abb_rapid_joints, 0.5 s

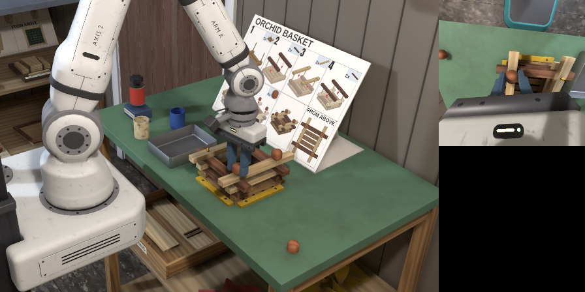R joints 22 14 136 0 30 147, 383 -130 96, -1 0 -100, -19 98 0, 25. Torso joints 492. Base. Camera -320 -975 828, 52 68 -53, 81 -59 3
MoveAbsJ [21.8,14.0,136.3,-0.1,30.0,147.1], vmax, fine, tool0;
g_MoveTo 25.4;
Set_torso [492.5];
Set_base [0.0,0.0,0.0];

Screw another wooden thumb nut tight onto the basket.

MoveAbsJ [21.7,14.4,136.5,-0.3,29.4,167.0], vmax, fine, tool0;
g_MoveTo 40.4;
Set_base [0.1,0.0,0.0];
